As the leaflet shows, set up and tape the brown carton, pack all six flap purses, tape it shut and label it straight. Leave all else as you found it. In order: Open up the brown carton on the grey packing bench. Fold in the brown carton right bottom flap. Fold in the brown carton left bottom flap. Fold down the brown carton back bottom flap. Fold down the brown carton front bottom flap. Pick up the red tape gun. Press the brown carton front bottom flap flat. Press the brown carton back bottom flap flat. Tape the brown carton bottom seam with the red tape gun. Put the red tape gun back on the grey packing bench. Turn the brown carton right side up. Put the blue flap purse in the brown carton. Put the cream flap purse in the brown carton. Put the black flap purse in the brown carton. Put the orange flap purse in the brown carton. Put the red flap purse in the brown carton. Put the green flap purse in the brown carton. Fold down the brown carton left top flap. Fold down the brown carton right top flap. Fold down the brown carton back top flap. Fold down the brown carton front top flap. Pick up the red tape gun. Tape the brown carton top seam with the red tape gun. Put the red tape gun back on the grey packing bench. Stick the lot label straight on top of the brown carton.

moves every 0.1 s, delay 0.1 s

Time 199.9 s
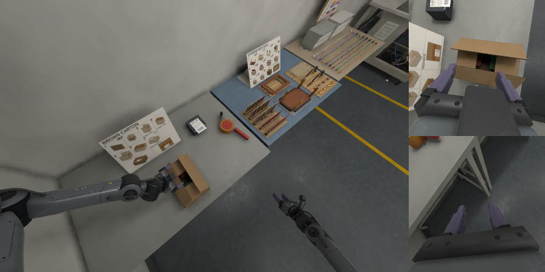C563 R614744275489575565597521493050e616630184 L463699294525587543556523421094e376603252 E500563

B503485541
B504482549
B504479556
B505477563
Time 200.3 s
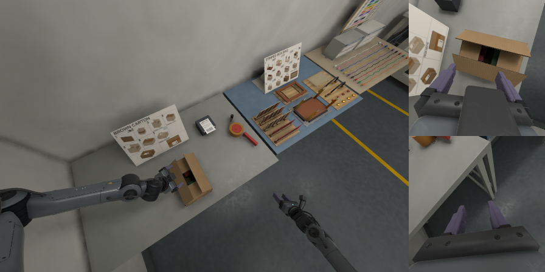C563 R614744275489575565597521493050e615630183 L463699295525587543556523421094e376603254 E500563

B505475568
B506473573
B506472576
B507471579
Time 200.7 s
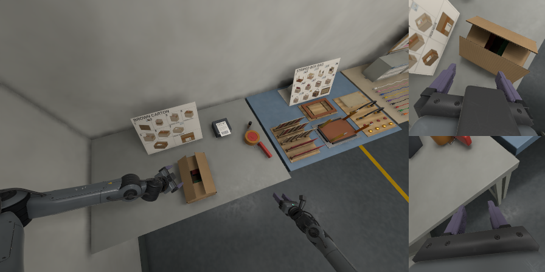C563 R614744275489575565597521493050e614630182 L463699294525587543556523421094e376603255 E500563

B507471580
B507471580
B507471579
B506472577
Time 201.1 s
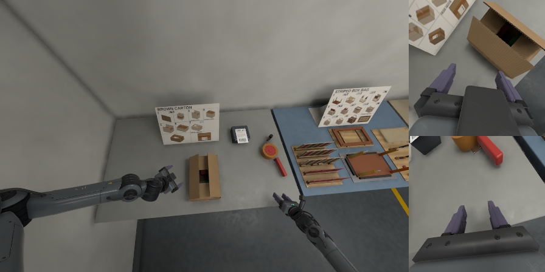C563 R614744275489575565597521493050e614630182 L463699294525587543556523421094e376603255 E500563

B506473573
B506475569
B505477563
B504479557
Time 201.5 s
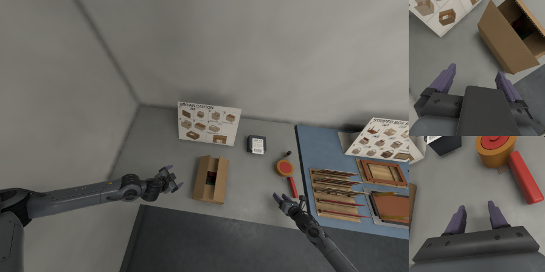C563 R614744275489575565598521493050e615630182 L463699294525587543556523421094e376603254 E500563

B504481550
B503484542
B502488534
B501491525
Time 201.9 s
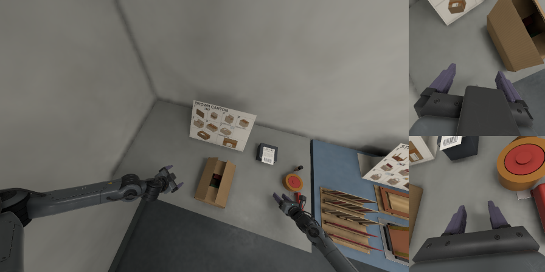C563 R614744275489575565598521493050e615630184 L463699295525587543556523421094e376603253 E500563

B501495515
hold
hold
hold
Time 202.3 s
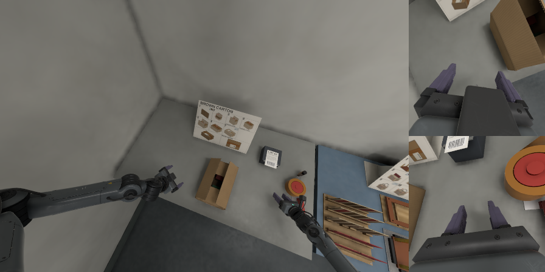C563 R614744275489575565597521493050e616630186 L463699295525587543556523421094e376603251 E500563

hold
hold
hold
R520494486499501497500
R541487471498503494500
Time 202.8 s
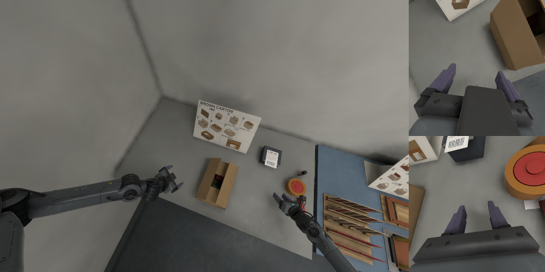C563 R614744275489575565597521493050e616630185 L463699294525587543556523421094e376603251 E500563

R553486466496504491500
R552491470496505489500
R552501474496505490500
R549509476497504492500
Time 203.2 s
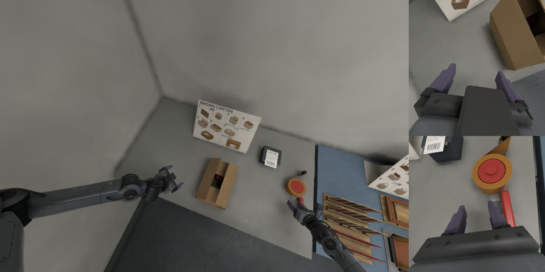C563 R634739262502578562599508487050e623621179 L463699295525587543556523421094e376603251 E500563

R531507486498503495500
hold
R500500500
hold
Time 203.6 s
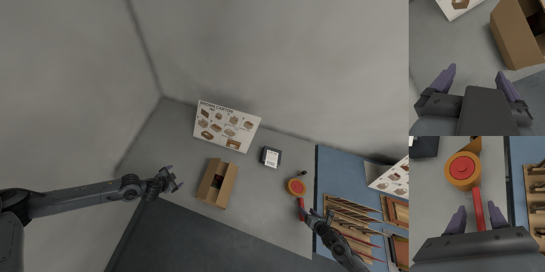C563 R648742255511580559598500482050e624620180 L463699294525587543556523421094e376603251 E500563

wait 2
R500500500
hold
R501500500
hold
R500500500
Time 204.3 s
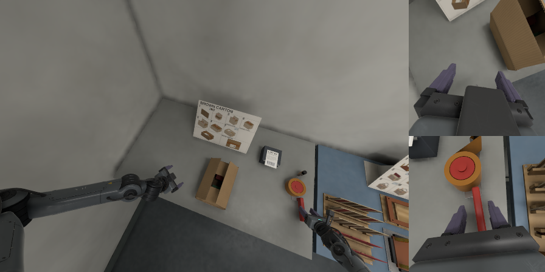C563 R648742255511580559598500482050e624620180 L463699294525587543556523421094e376603251 E500563

hold
R501505503
R503514510
R503520515
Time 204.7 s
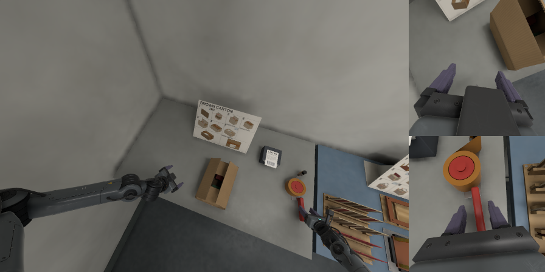C563 R649743256511580559598500482050e623621181 L463699294525587543556523421094e376603251 E500563

R502522516
R504522515
R504521516
R502516513
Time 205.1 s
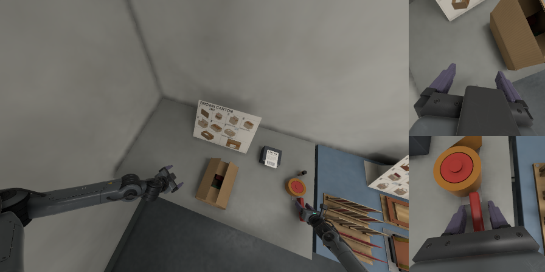C563 R650753263511580559598500482050e618630191 L463699294525587543556523421094e376603251 E500563

R501508506
hold
hold
R500499500500500500460
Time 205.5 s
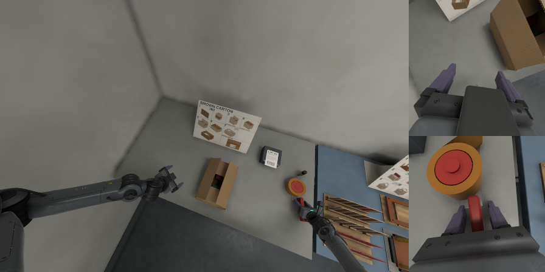C563 R651756266511580559598500482050e615634198 L463699294525587543556523421094e376603251 E500563

hold
hold
hold
hold
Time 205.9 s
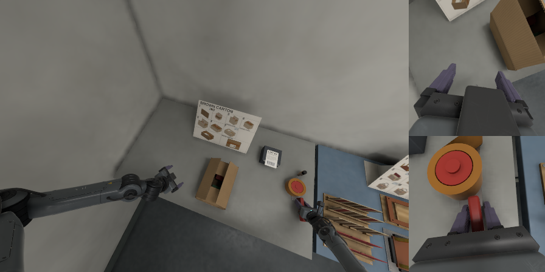C563 R650756266511580559598500482028e615634198 L463699294525587543556523421094e376603251 E500563

hold
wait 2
R500481499 L524504491503494496500
R498461500500501502500e523472464 L548508483505488493500
R494447501501503507500 L561511477504483492500
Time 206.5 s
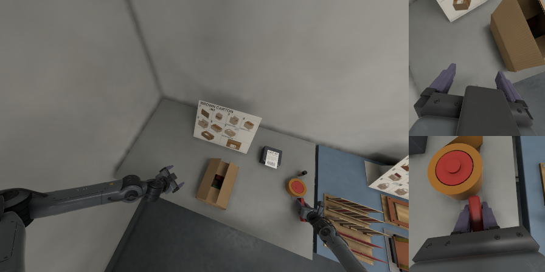C563 R650754266511581558598500482026e618632194 L466700294525585546560524423094e378606251 E500563

R481443504501506514500 L557510481501481493500e547542509
R469444507500509519500 L555513480495481494500
R465447509499510522500 L557515481491481494500
R463448512498510522500 L558518481486484494500
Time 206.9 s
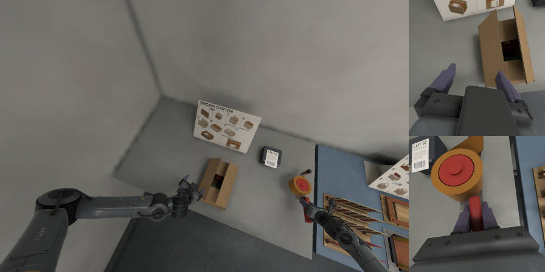C563 R642731266501583556595517473026e629614181 L491705285521583552580516442094e396625253 E500563

R462449514497510522500e510476492 L552519482484487495500
R459451518495511522500 L529513488489492497500
R457454520494511521500 L509504496
R456458524494511520500 L499500502
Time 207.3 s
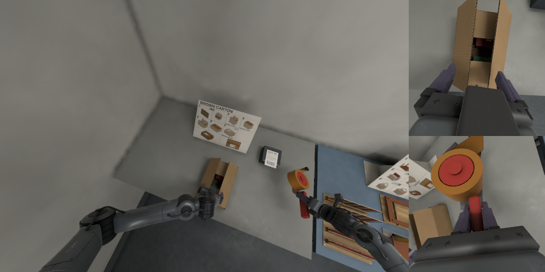C563 R625709271483585550579543455026e634603178 L512712277518591538591500458094e415643240 E500563

R457462524493511520500
R456464527492511520500
R454467530492511519500
R453471533491512518500
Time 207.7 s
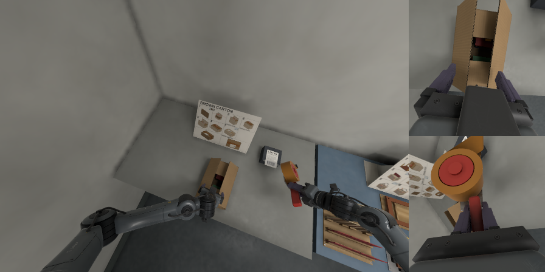C563 R606693281466583543555555437026e637602184 L512712277518591538591500458094e416643240 E500563

R453475534491512518500
R453479535491512517500
R452484535490513517500
R451488536490514517500e478538534
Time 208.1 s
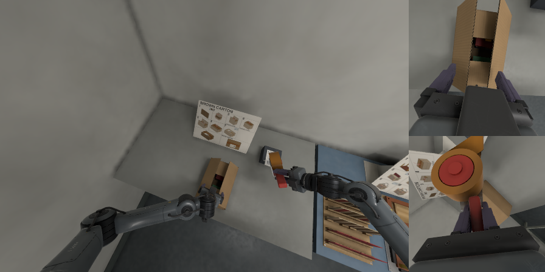C563 R585682295452579537527554420026e636610199 L512712278518591538591500458094e416643240 E500563

R451490538490514516500e472539534
R451493539491514516500
R451496540492514516500
R450501540492515515500
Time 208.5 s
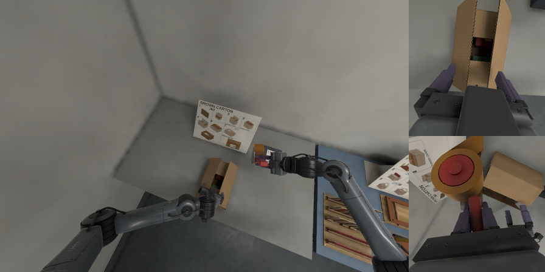C563 R563678311440572536496542409026e625625215 L512712278518591538591500458094e416643240 E500563

R450504540492515515500
R451507540492515515500
R456508537493515514500
R473505522496509508500
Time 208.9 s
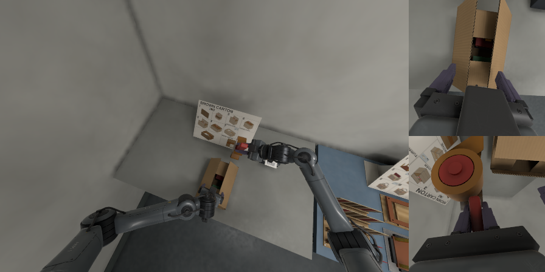C563 R541681329433562540467524409026e607637229 L512712278518591538591500458094e416643240 E500563

R493502506499503502500
hold
R502499500
R500500500 L501502500500500500496
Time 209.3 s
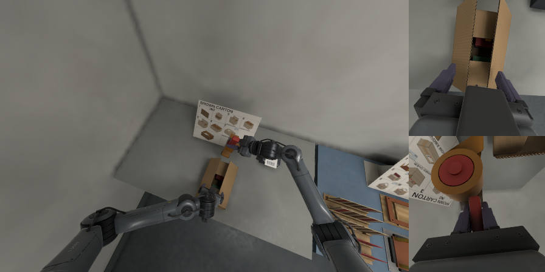C563 R534682334432559543458517411026e601639233 L512712277518591538591500458094e415643240 E500563

R501508499500500499500 L506511498500498500500
R501516496 L510521496500496500500
R500519495500499498500 L508525497500497500500
R500520495499499497500 L503526499500499500496
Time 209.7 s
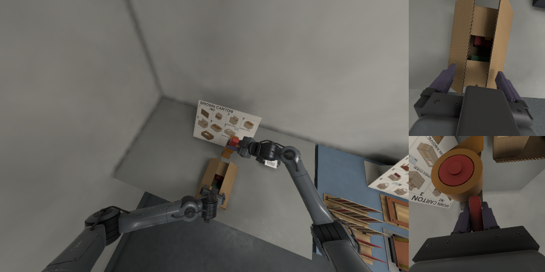C563 R534686334432560543459517411026e600640232 L514717277517591539592500461090e419643241 E500563

R500519496499499498500 L500526501
R501519496500499498500 L499527500500500500496
R501520495500499498500 L499524500e508500503
R500518495499499498500 L498520500500500500496
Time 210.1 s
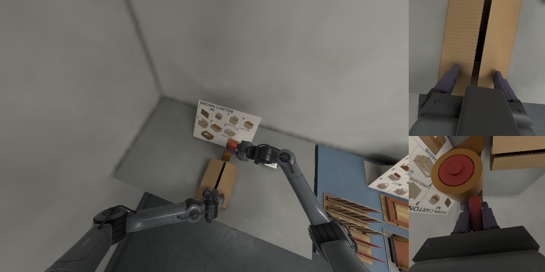C563 R534695332434563541461517410026e599641232 L515728276516591539592500462082e423644241 E500563

R500510497 L498514500
R500502500 L498508500500500501496
hold
L498506499499500500496
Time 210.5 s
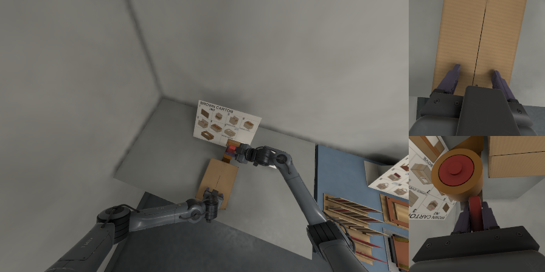C563 R534701330434564540462517409026e598641232 L515732276516590540592500461075e425644242 E500563

hold
L498506499500500501496
hold
L498506499500500500496
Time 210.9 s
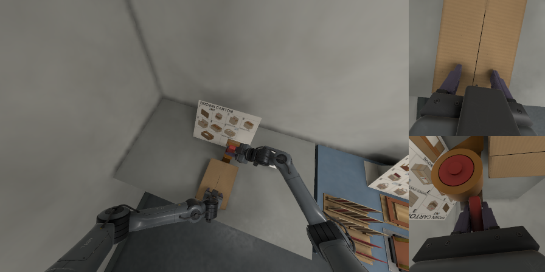C563 R534700330434564540462517409026e598641232 L515731277516590539592500461068e425644242 E500563

hold
L498506499499500501496
hold
L498506499500500500496
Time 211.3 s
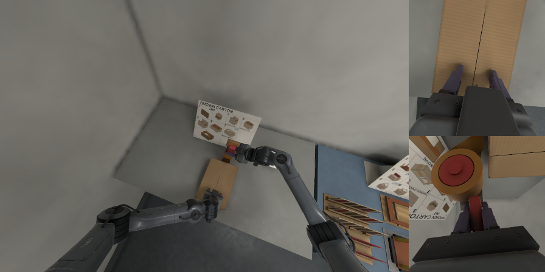C563 R534700330434564540462517409026e598641232 L515732277516590539592500462062e425644242 E500563

L498506499500500500500
L498506499499500501496
hold
L498506499500500500496
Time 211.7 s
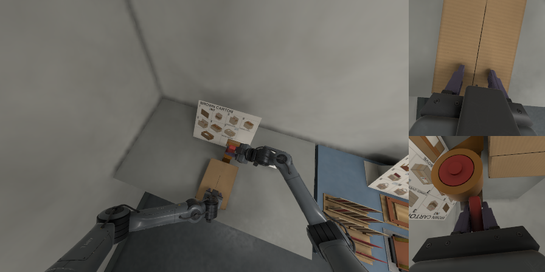C563 R534700330434564540462517409026e598641232 L515731277516591539592500462056e425644242 E500563

hold
L498506498500500500496
hold
L498506498499500501496
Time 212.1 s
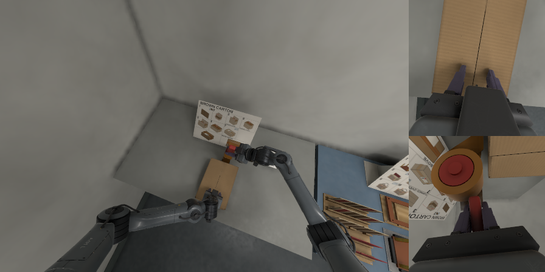C563 R534700330434564540462517409026e598641232 L515732277517590540592500462050e425644242 E500563

hold
L499506498499500501496
hold
L498506498500500500496
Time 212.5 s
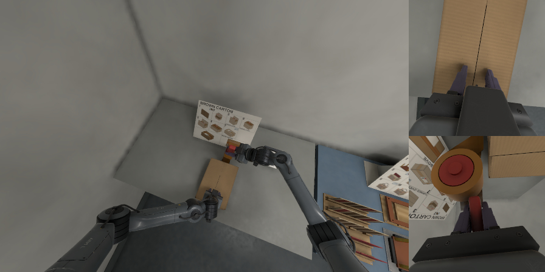C563 R534700330434564540462517409026e598641232 L515732277516590539592500462043e425644242 E500563

R499499497
R495500486 L498506498499500501496
R493500477 L498506498499500501500
R495493482 L498506498500500500496
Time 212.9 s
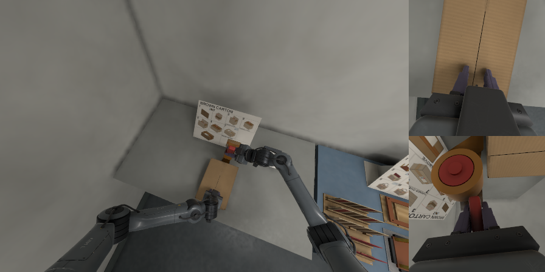C563 R533700328434564540462517409026e598642230 L515732277516590539592500462037e425644242 E500563

R497486490
R498483495 L498506499499500501496
R499483496
R498482496e501499504 L498506498500500500500
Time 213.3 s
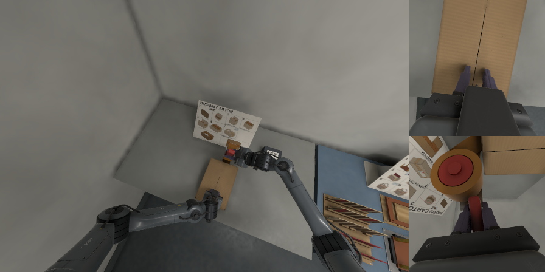C563 R532695325436564542462521410026e601642225 L515732277516590539592500462031e425644242 E500563

R498481495
R496479494497500501500
R495480492498500501500
R495491488500500500500
